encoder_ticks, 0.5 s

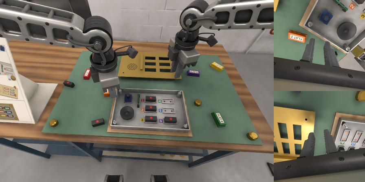R joints 101 33 -113 93 -82 73 -51, 476 -152 88, 0 0 -100, -95 -30 0, 23. L joints 101 30 -111 112 -87 73 8, 382 86 88, 0 0 -100, -95 -30 0, 23. Torso joints 425. Base. Head 0 53. Camera 114 0 450, 60 0 -80, 0 -100 0
3193,2426,765,3101,1119,2878,1466,23,3197,2385,788,3322,1062,2873,2134,23,425,0,0,2048,2049,2654

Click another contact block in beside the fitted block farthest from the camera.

3203,2561,752,3140,1099,2887,1375,23,3203,2501,750,3533,977,2864,2232,32,425,0,0,2048,2049,2654
